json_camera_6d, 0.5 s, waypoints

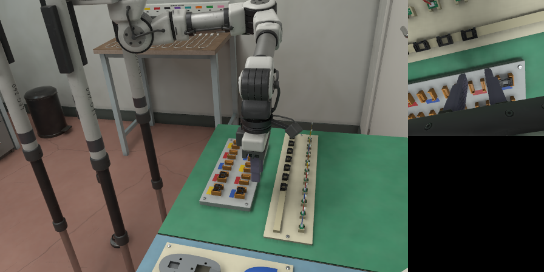R 127 86 834, 8 86 50, -29 50 -82, 29. Base. Camera 1346, -8 -86 -50
{"arm": {"position": [0.127, 0.086, 0.834], "rotation": [0.953, 0.079, -0.292, -0.292, 0.500, -0.816], "gripper": 0.029}, "base": [0.000, 0.000, 0.000]}

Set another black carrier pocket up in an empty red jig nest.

{"arm": {"position": [0.186, 0.098, 0.815], "rotation": [0.953, 0.076, -0.295, -0.292, 0.499, -0.816], "gripper": 0.029}, "base": [0.000, 0.000, 0.000]}
